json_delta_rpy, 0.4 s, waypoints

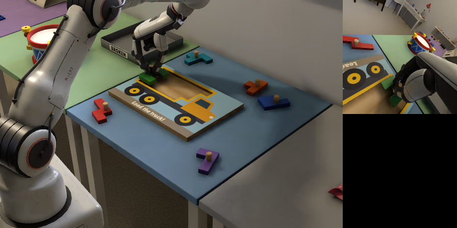R 597 295 55, -1 1 -100, -60 80 1, 5, tips 22 52 176, 34 75 178, 8 80 177, -14 61 79, -31 60 72. Base. Camera -196 -945 870, 47 68 -56, 81 -59 -2

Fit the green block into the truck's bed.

{"arm": {"position": {"x": 1.0, "y": -0.8, "z": -6.4}, "rotation": {"roll": -0.1, "pitch": 0.0, "yaw": 0.7}, "grip": 0.00, "thumb": {"thumb_x": -1.0, "thumb_y": 7.2, "thumb_z": -2.7}, "index": {"index_x": -0.8, "index_y": -0.9, "index_z": -1.2}, "middle": {"middle_x": -0.2, "middle_y": -5.9, "middle_z": -2.9}, "ring": {"ring_x": -0.2, "ring_y": 0.0, "ring_z": -0.2}, "little": {"little_x": 0.5, "little_y": 0.0, "little_z": 0.1}}}
